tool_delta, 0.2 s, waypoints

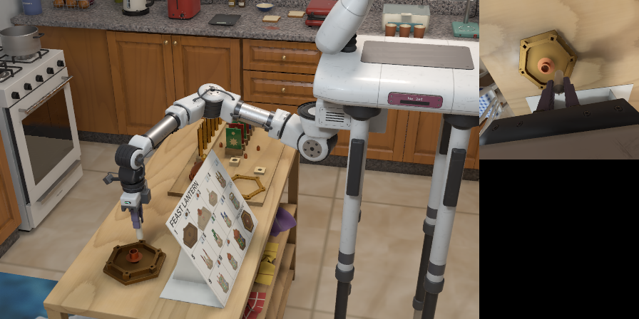R -321 1043 1478, 1 100 0, 17 -1 99, 18. Base. Camera 1181, -1 49 87, 100 2 0

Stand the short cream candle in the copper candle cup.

R509471511500501500482 B500500500
